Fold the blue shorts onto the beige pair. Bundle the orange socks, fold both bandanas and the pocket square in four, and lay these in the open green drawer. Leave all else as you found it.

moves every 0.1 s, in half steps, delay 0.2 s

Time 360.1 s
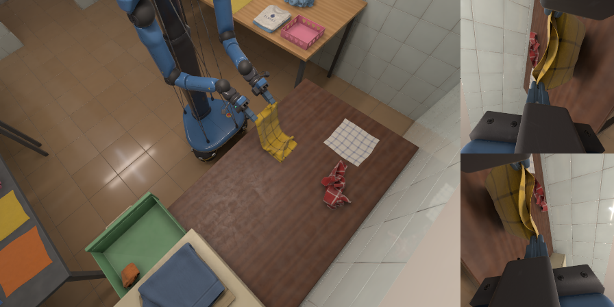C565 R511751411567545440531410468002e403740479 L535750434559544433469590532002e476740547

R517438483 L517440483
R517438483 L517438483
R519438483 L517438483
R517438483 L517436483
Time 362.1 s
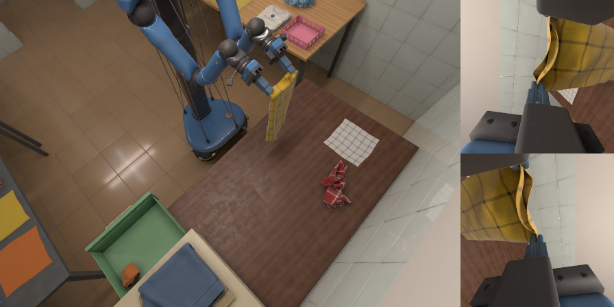C565 R524684398568539438527408473002e440724458 L547684422561537430474593527002e492724509

hold
hold
hold
hold
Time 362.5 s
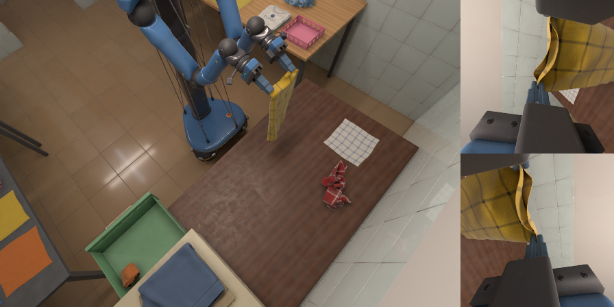C565 R524684398569538438527407473002e440724458 L547684422561537430474593527002e492724509

hold
hold
hold
hold
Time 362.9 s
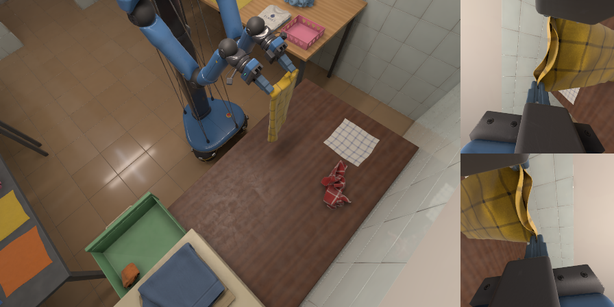C565 R524684398569538438527408473002e440724458 L547684422561537430474593527002e492724509

hold
hold
hold
hold
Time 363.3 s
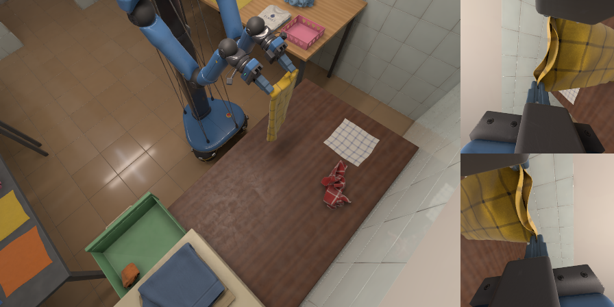C565 R524684398569538438527408473002e440724458 L547684422561537430474593527002e492724509

B500498500
B500494500
B500490500
B500485500
L496500496500500500500 B501481500
B501476500
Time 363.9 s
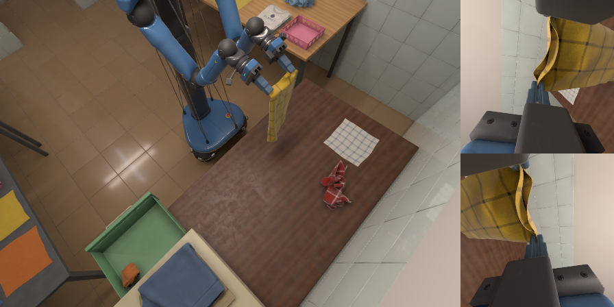C565 R522684396568538438527408473002e437724455 L545684420561537430474593527002e489724506

B501473500
B501469500
B501465501
B501461501
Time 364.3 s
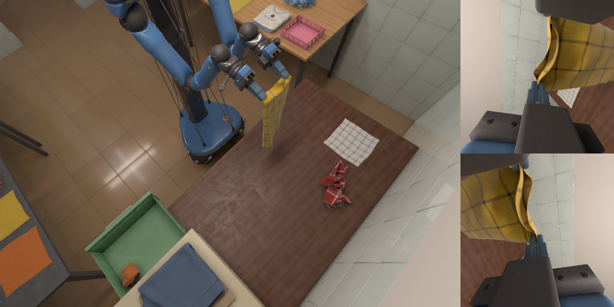C565 R514684388569538438527408473002e429724447 L537684412561537430474593527002e481724498

L496498498 B501457500
B501454500
B501451500
B501448501
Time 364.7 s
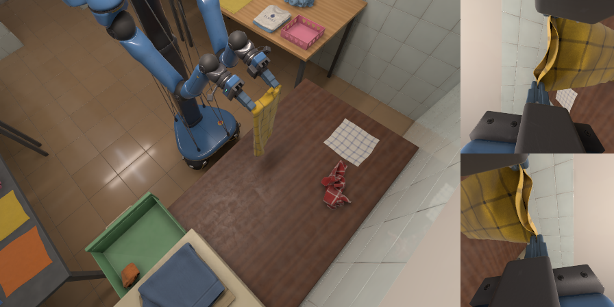C565 R502684376569538438527407473002e416724434 L525684400561537430474593527002e468724485

B501445501
B501443501
B502440500
B502438500
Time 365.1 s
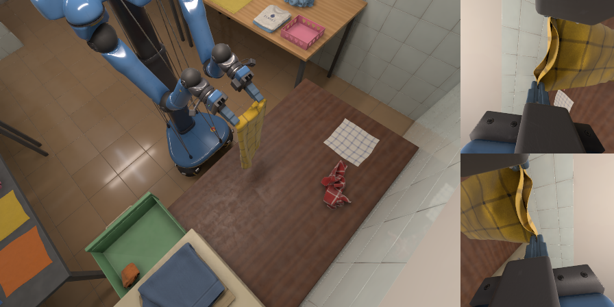C565 R486684360569538438527408473002e399724417 L509684384561537430474593527002e451724468

B502437500
B501436501
B501435501
B502433500
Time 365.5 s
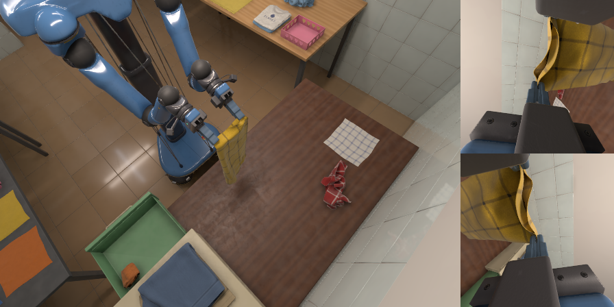C565 R466684340569538438527408473002e380724397 L489684364561537430474593527002e432724448

B502433500
B502433501
B501433501
B502434500
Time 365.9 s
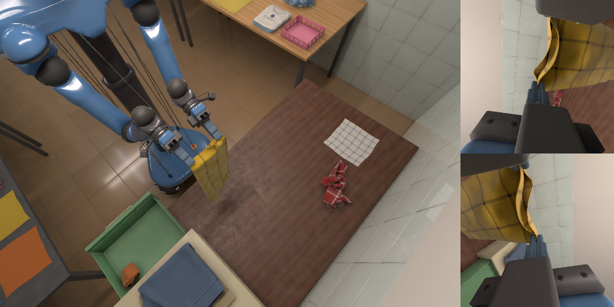C565 R446684319569538438527407473002e359724376 L469684343562537431474593527002e411724427

B502434500
B502436501
B501437501
B501438500
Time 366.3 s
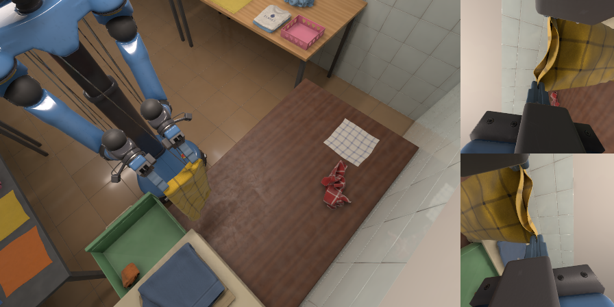C565 R426684298569538438527407473002e339724355 L449684322562537431474593527002e391724407

B501440500
B502443501
B502445501
B501447500
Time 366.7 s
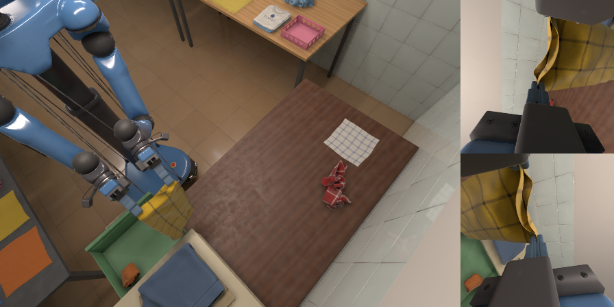C565 R407684279569538439527407473002e321724336 L430684303562537431474593527002e372724388

B501450500
B501454500
B501457500
B501460500
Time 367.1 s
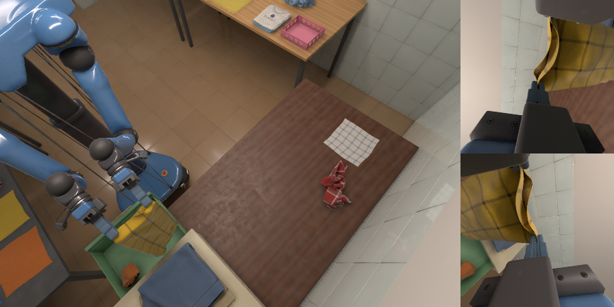C565 R391684263569538439527408473002e305724321 L414684287562537431474593527002e357724372

B501464501
B501468501
B501472500
B501476500
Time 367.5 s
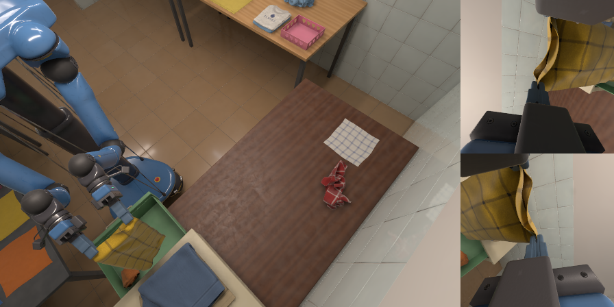C565 R379684251569538439527407473002e294724309 L402684275562537431474593527002e345724361

B500481500
B500485500
B500489500
B500494500
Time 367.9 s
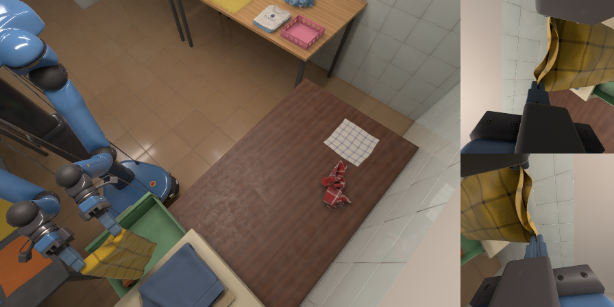C565 R373684243569538439527408473002e288724303 L395684268562537431474593527002e339724354

hold
hold
hold
hold
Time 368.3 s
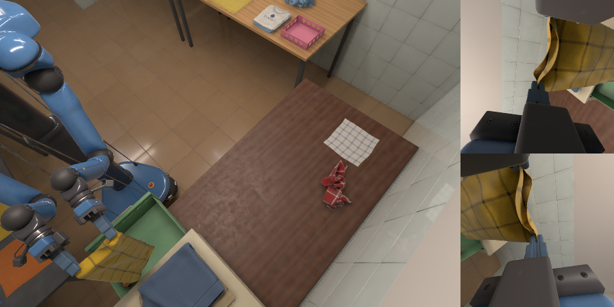C565 R371684242569538439527407473002e287724301 L394684266562537431474593527002e338724353

hold
hold
hold
hold
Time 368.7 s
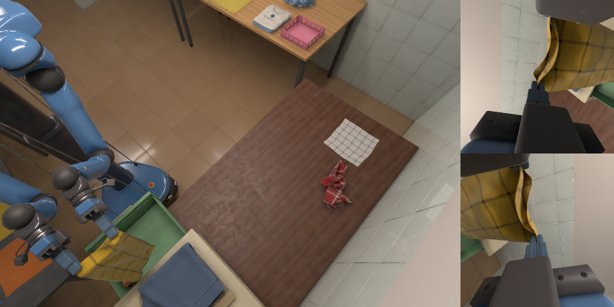C565 R371684243569538439527408473002e287724302 L394684267562537431474593527002e338724353

hold
hold
hold
hold
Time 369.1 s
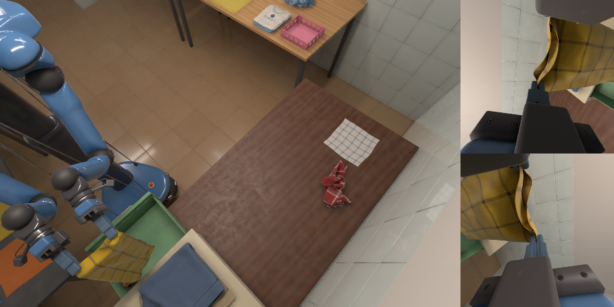C565 R371684242569538439527407473002e287724301 L394684267562537431474593527002e338724353

hold
hold
R504506502500500502500 L504506502502500502500
R508516503502502504500 L510516501
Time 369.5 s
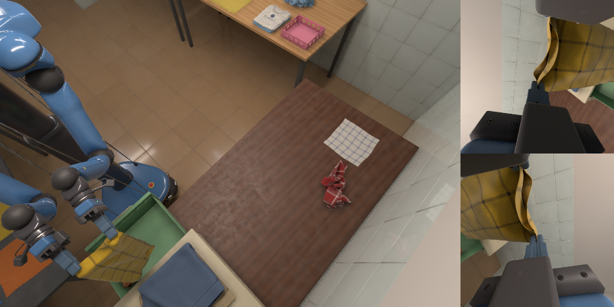C565 R371684242569538439527407473002e287724301 L394684266562537431474593527002e338724353

R512526503504502504500 L516526501504500504500
R514532501504502506500 L518534503506498506500
R512536499504502506500 L518536501506498506500
R512538499506502506500 L516538499504500506500
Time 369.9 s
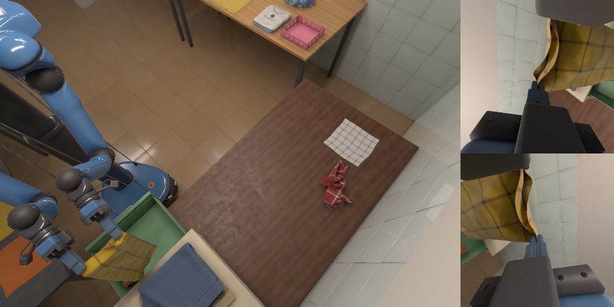C565 R374689243567542439530409471002e287725302 L397689267561541433471591530002e339725354

R510540497506502506500 L512538497505500508500
R508540497504502506500 L510540495507500508500
R506540496504500506500 L510540495506500506500
R506538496506500506500 L508540493506500506500
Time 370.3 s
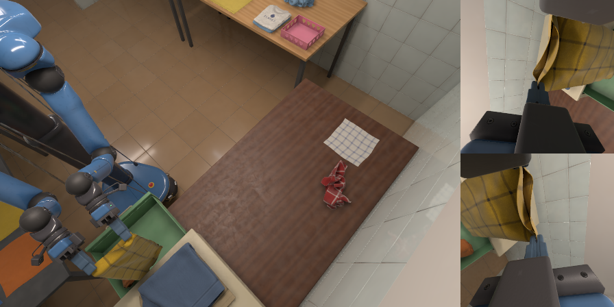C565 R376698242564547440533412467002e286725303 L400698266559547435466588533002e340726356

R508538493506500506500 L508538493506500506500
R508540493504500506500 L506538494504500504500
R506540494504500506500 L506540494504500504500
R504538494504500504500 L506540496504500506500
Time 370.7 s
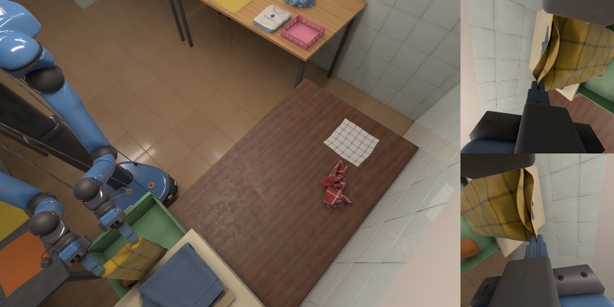C565 R378707241562552442537415463002e285726303 L402707264557552437463585537002e340726357

R504530494504500504500 L504532496504500504500
R502522496 L502522496502500502500
R500510498502500502500 L500510498
hold
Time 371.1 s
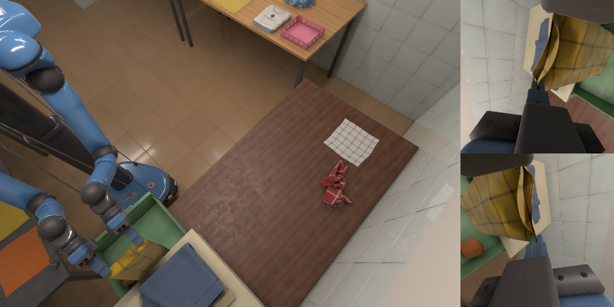C565 R379714239561555443539417461002e284726303 L403714263556555438461583539002e340727358

R500498502
hold
hold
R500500500
